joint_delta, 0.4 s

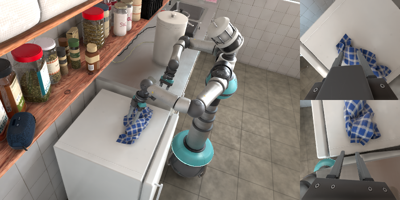R joints 86 6 -97 102 -106 58 24, 334 185 935, 11 44 -89, 97 -24 0, 35. L joints 78 80 -76 93 71 -85 66, 410 483 978, 19 25 -95, 79 -61 0, 44. Torso joints 250. Camera 116 1299 1926, 18 -72 -67, -93 -35 12

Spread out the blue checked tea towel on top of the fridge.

R470406476351534481412500 L451451479315487623399500 T501
